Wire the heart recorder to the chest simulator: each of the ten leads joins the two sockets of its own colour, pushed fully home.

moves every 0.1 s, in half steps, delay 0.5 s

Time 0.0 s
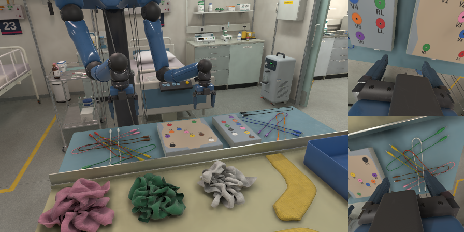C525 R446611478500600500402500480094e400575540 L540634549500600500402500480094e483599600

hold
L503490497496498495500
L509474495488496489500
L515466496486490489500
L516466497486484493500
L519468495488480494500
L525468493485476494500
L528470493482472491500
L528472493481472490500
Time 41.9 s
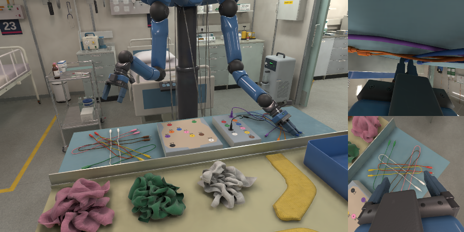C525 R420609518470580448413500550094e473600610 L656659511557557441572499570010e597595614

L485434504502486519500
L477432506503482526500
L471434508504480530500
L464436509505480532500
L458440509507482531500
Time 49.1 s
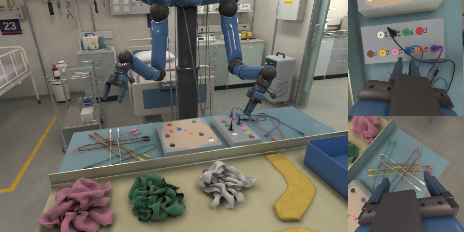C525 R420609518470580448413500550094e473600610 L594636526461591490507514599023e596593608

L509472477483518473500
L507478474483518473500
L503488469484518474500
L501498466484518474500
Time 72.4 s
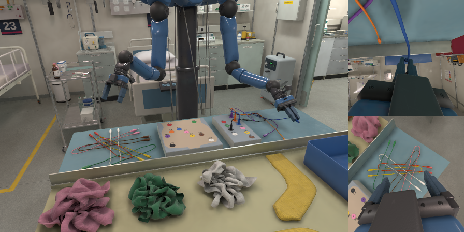C525 R420609518470580448413500550094e473600610 L653639514527549417595474516010e596599629

L440470500500526474500
L440472500498526473500
L438472499498526473500
L436474501498526473500
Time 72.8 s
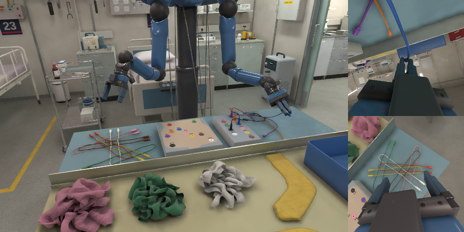C525 R420609518470580448413500550094e473600610 L641630514520543412589454497010e591600635

L436476501498526473500
L436478501498526473500
L436480501500526472500
L436482501501526473500
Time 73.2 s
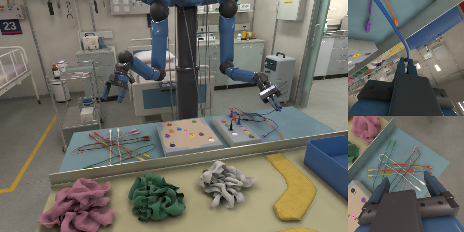C525 R420609518470580448413500550094e473600610 L627623514511540409575436481010e588601639

L436482501500524474500
L433484500498526473500
L433486500498526473500
L434486502498526473500
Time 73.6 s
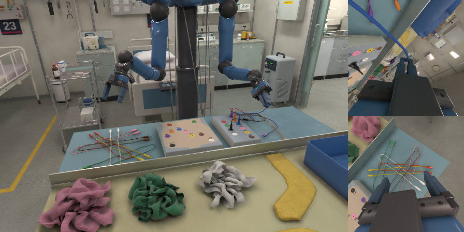C525 R420609518470580448413500550094e473600610 L613618514501538408554422469010e586601643

L433488503500526472500
L433488503500526472500
L434490502500526474500
L434490502500526474500
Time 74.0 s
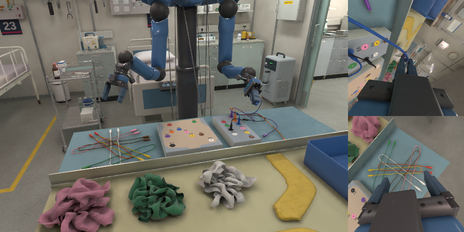C525 R420609518470580448413500550094e473600610 L598615514492539408530413461010e585601645

L432492502500526472500
L432494502500526472500
L433494503500526474500
L436496503500526474500
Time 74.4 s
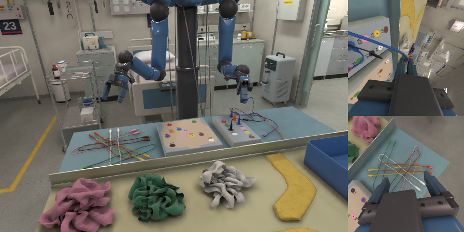C525 R420609518470580448413500550094e473600610 L583612515483541411502409458010e585601646

L434496502500526472500
L433498503500526472500
L434500505500526472500
L436502503500526474500
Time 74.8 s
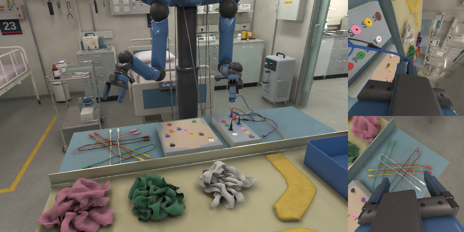C525 R420609518470580448413500550094e473600610 L570611515476545414478411459010e586601643

L436504503500526474500
L434504502500526472500
L434506505500526472500
L436508503498524473500
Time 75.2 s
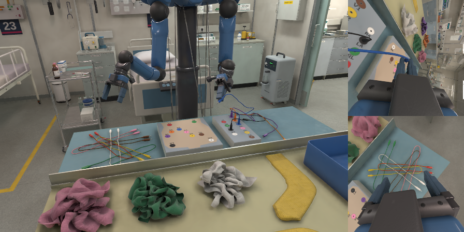C525 R420609518470580448413500550094e473600610 L553610516469552420449420468010e585601639

L436510503498524473500
L436512503501526473500
L439514504501526473500
L439520504500526472500
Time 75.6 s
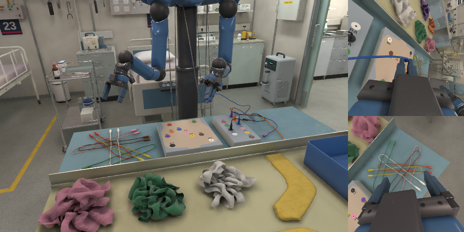C525 R420608518470580448413500550094e473600610 L539611516466559427428434481010e582600633

L441524504500526472500
L444530504501526473500
L451532504500524474500
L471520503499514486500
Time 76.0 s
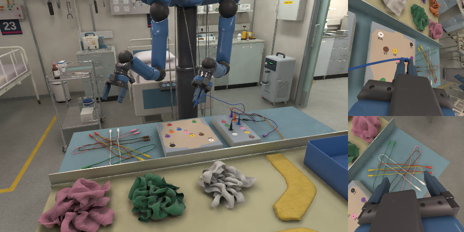C525 R420609518470580448413500550094e473600610 L524614517466566433413451496010e577599626

L491506502
L500500500500500500500
hold
hold
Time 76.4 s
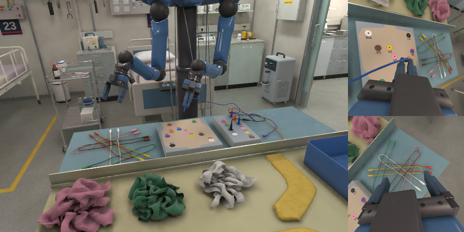C525 R420609518470580448413500550094e473600610 L512620517468573440406471514010e571596620

hold
L486524501501512489500
L474548503501522476500
L478560502500526472500
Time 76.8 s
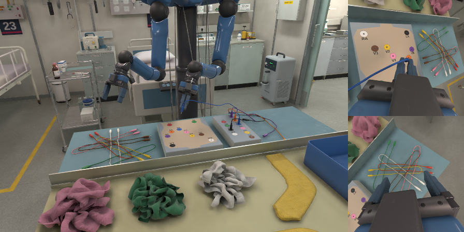C525 R420609518470580448413500550094e473600610 L509622518469574441405475518010e569595618

L488560502498524473500
L495554504499520480500
L500542503499514486500
L503522500501508492500
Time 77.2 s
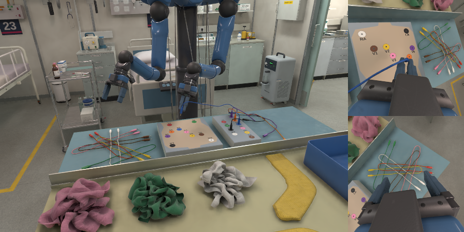C525 R420608518470580448413500550094e473600610 L507626518470576443405481524010e568595618

L501504502500502497500
hold
hold
L500500500
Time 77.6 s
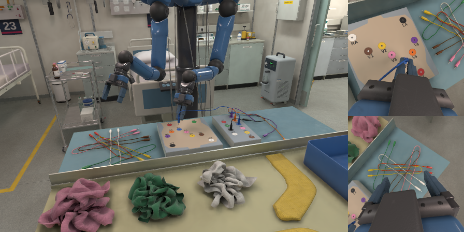C525 R420609518470580448413500550094e473600610 L505638518475581447408498540010e565593615

hold
hold
hold
L500508497
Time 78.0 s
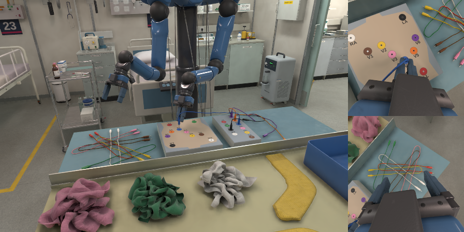C525 R420609518470580448413500550094e473600610 L505640518476582447409500541010e565593615

L500516497
L499518498
L500514500
L500514500
L501514502
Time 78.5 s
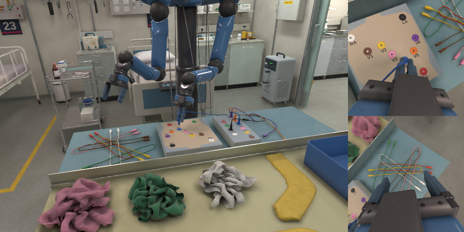C525 R420609518470580448413500550094e473600610 L505640518476582447409500541010e565593615

L501508502
hold
hold
L501514502504500499500
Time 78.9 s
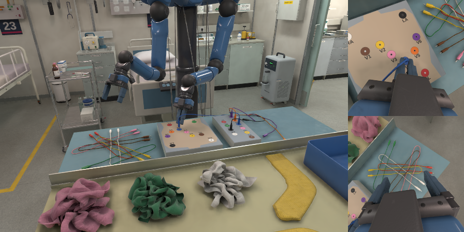C525 R420609518470580448413500550094e473600610 L505643518476582447409500541010e564593614

L501522502506500498500
L503524503
L504526505506500498500
L504530505507500496500
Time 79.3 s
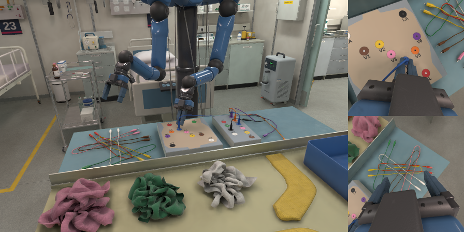C525 R420608518470580448413500550094e473600610 L505645518476581447409500541010e564593614

L504528505509500495500
hold
hold
L503516503503500497500
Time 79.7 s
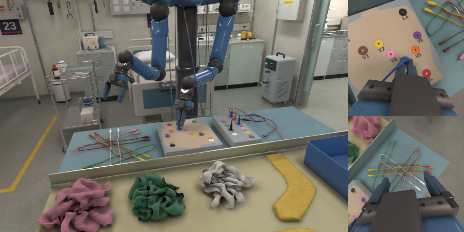C525 R420608519470580448413500550094e473600610 L505646517476582447409500541010e564593614

L501508502502500499500
L501502502502500499500
L501496502500500500500
hold
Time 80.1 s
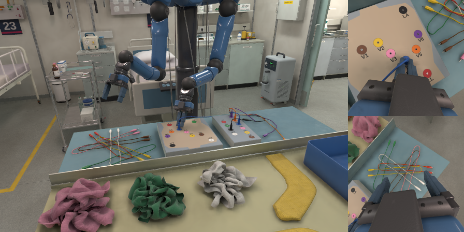C525 R420608519470580448413500550094e473600610 L505647518477582448409500541010e564592613

hold
hold
hold
R500474500 L500498500500500500511
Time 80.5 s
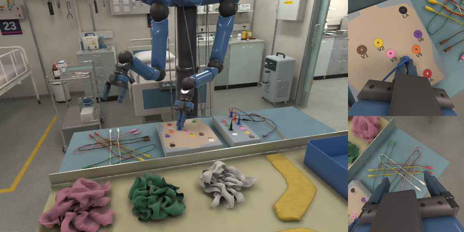C525 R420609518470580448413500550094e473600610 L505647518477582448409500541010e564593614

R501448502
R501434502 L500500500
R500428500 L503500503
R500426500 L506496513
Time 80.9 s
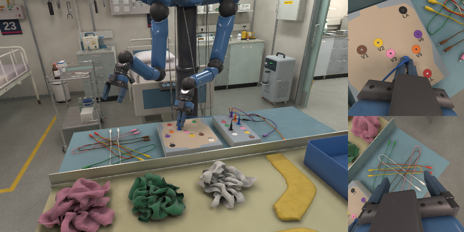C525 R420609518470580448413500550094e473600610 L505647518477582448409500541010e564593614

R500428500 L509490521
R500438500 L508472519
R500452500 L504450512
R500474500 L505432509
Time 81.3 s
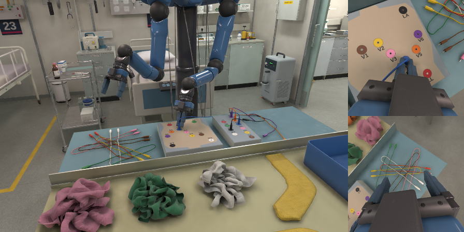C525 R420599518470580448413500550094e470599605 L505647518477582448409500541016e564593613

L505422509
L505418509
L505418509
L505418509
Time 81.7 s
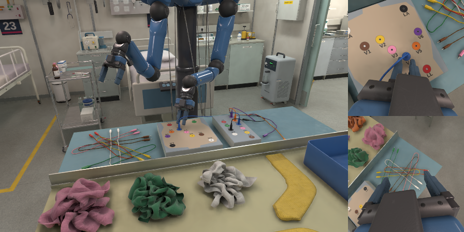C525 R420584518470580448413500550094e465596596 L506644521477582448409500541021e566594617

L503418510
L503418510
L505418509
L506418511
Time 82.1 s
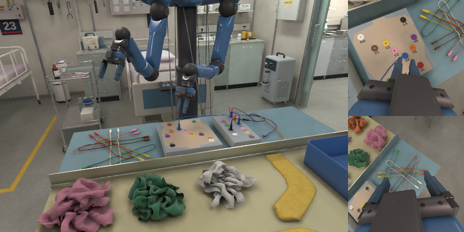C525 R420580518470580448413500550094e464595593 L507628523476582448409500541021e567595618

L506420513
L505420516
L508424519
L508438516
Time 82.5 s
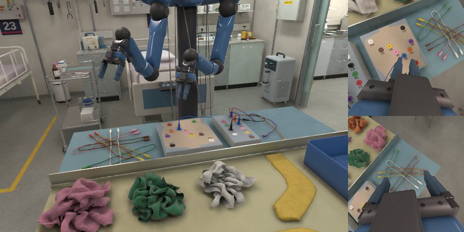C525 R420580518470580448413500550094e464595593 L508609525476582448409500541021e565594615

L506456513
L504476507
hold
L500500500
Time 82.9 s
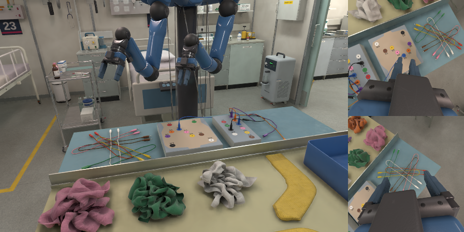C525 R420581518470580448413500550094e464595593 L510591528476582448409500541021e561591611

hold
B500499500
B500494500
B500486500
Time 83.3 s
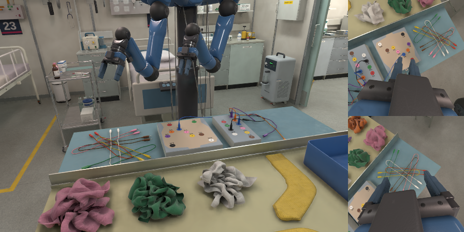C525 R420581518470580448413500550094e464595593 L511581531477582448409500541021e559589608

B500476499
B500467499
B500460499
B500456499
B500454499
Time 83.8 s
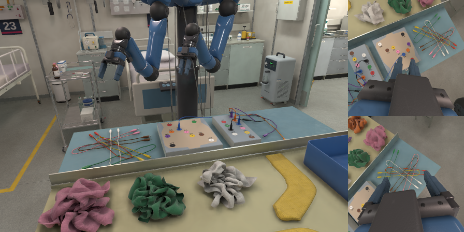C525 R420580518470580448413500550094e463595593 L511581531476582448409500541021e558589607

R501498502 B500454500
B499455500
B499460499
B500466499
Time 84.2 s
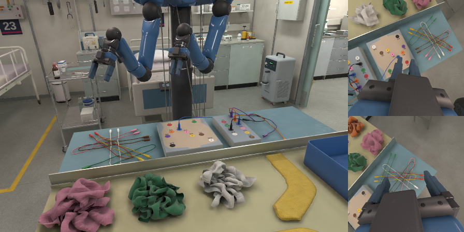C525 R407580515470580448413500550094e449595590 L497581528476582448409500541021e544589605

B500473499
B500481500
B500491500
hold
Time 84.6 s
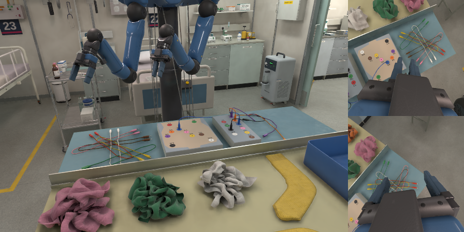C525 R385581511470580448413500550094e429595586 L476581524476582448409500542021e524589600

hold
R507498502 L507500502 B500500500
R500508500e500508500 L500508500e500508500
R494524499e499522498 L494522499e500522500
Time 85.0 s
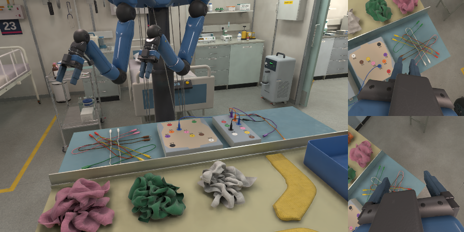C525 R371581509470580448414500550094e416595584 L462581522477582448409500542021e511589598

R494536499e499534498 L494534499e499534498
R497544500e501542502 L497544500e501542502
R503550500e504544507 L503552500e504544505
R504544502e504542505 L504546502e503542503
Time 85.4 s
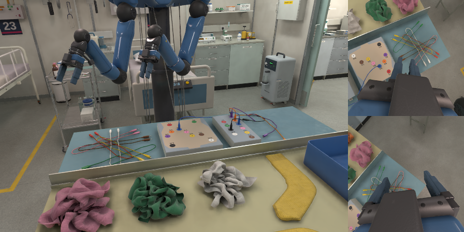C525 R373580509469580448414500550094e416595584 L464581522476582448409500542021e511589598

R504538502e500540500 L503538500e500540500
R500542500e500542500 L500540500e500540500
R497544500e500542500 L497542500e500542500
R497540500e499540498 L497540500e500540500
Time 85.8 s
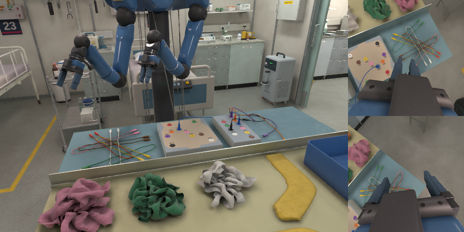C525 R371588509470580448414500550094e416602584 L462588522476582448409500542021e511596598

R500538500e499540498 L500538500e500540500
R501538502e500540500 L501540502e500540500
R501536502e499540498 L501538502e500540500
R501538502e499540498 L501538502e499540498
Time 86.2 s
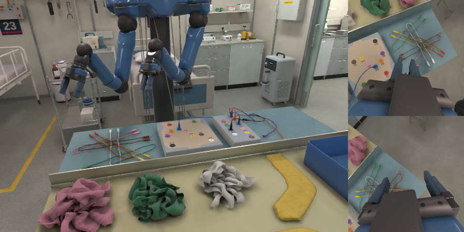C525 R372598509470580448414500550094e417611585 L463599522476582448409500542021e512605599

R500542500e500542500 L500540500e500542500
R500538500e497540497 L500536500e499540498
R500526500e494534489 L500526500e495534494
R500512500e495520491 L500512500e496520495
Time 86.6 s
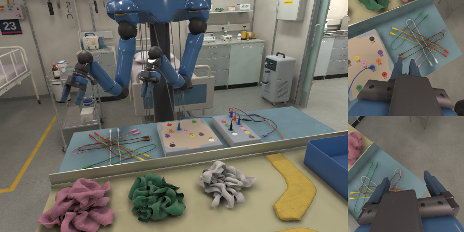C525 R372607509470580448414500550094e416620585 L463608522476582448409500542021e511614599

hold
hold
hold
hold
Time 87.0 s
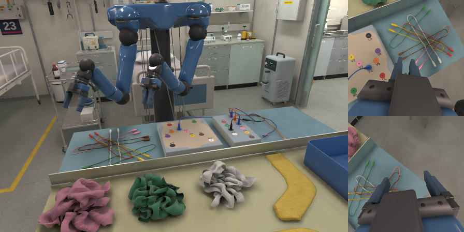C525 R372615509470580448414500550094e416629585 L463616522476582448409500542021e511623598

L502498499500498500519
L511484486502492506500
L526470471504486512500
L538462461505478516500
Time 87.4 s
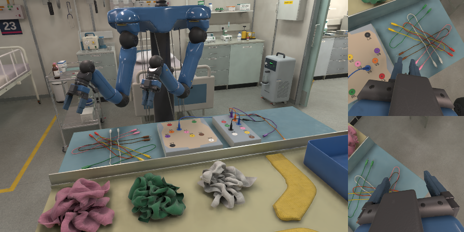C525 R372617509470580448414500550094e416632584 L463618522476582448409500542021e511626598

L545460453508472519500
L549460452508470522500
L550462451508470522500
L552464453508470522500
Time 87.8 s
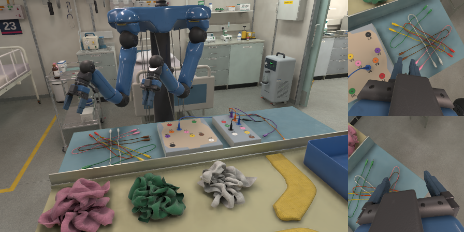C525 R372618509470580448414500550094e416632584 L464616520476582448408498539021e511625596

L554466456508470522500
L557468456506470521500
L559468455506470521500
L561470458508470522500
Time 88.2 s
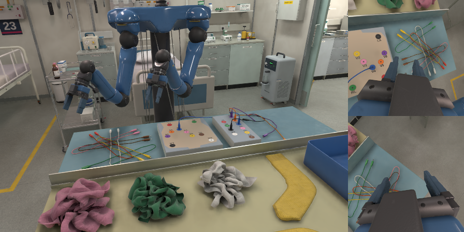C525 R372618509470580448414500550094e416632584 L473608511474581448404483520040e513621587

L561474461506470523500
L562474462505470522500
L566476464506470521500
L569478464506470521500
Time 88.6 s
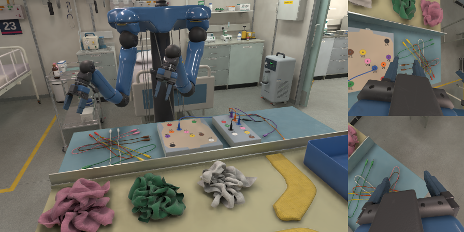C525 R372618509470580448414500550094e416632584 L485600500473580447406466496040e518616578

L569482467506470523500
L571484470506470523500
L575488475505470522500
L575490478505470522500
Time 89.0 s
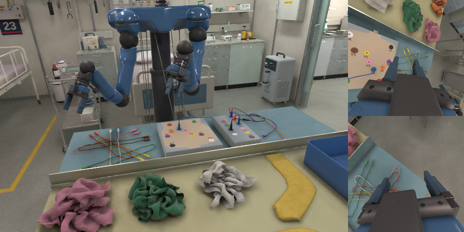C525 R372618509470580448414500550094e416632584 L499594491472578444417451473040e525612571

L576494482505470522500
L578498485505470522500
L578502488506472523500
L577506494506472523500
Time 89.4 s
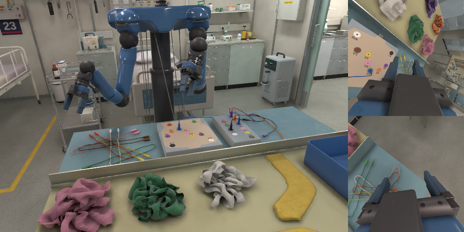C525 R372618509470580448414500550094e416632584 L513590484472577442433441455040e534608567

L578510498505470522500
L577514502505470522500
L575518506505470522500
L576522510505470522500
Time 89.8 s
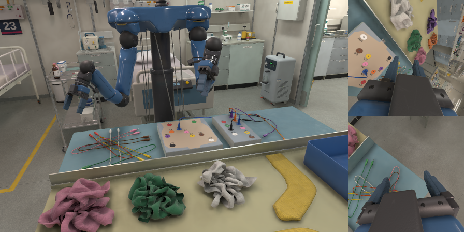C525 R372618509470580448414500550094e416632584 L532589479473574439459433438040e544607566

L573526513506470523500
L571528517505472522500
L570530520505472522500
L567534522505470522500
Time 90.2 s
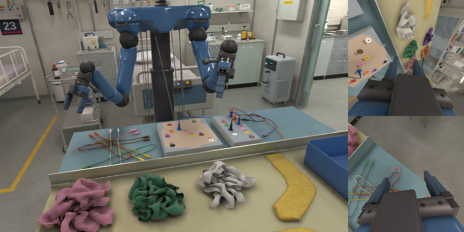C525 R372618509470580448414500550094e416632584 L549591479473572436487431429040e553608568

L564536525503470523500
L563538526503470523500
L562540529503472523500
L559542532503472523500
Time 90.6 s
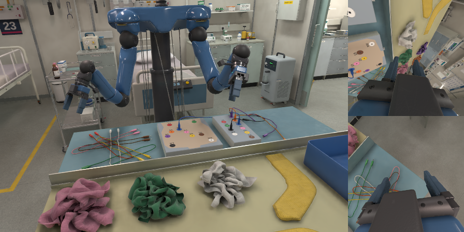C525 R372618509470580448414500550094e416632584 L566597481476570433515435426040e560612574

L557542531503470523500
L555544533505470525500
L555544533503472523500
L553546534503472523500
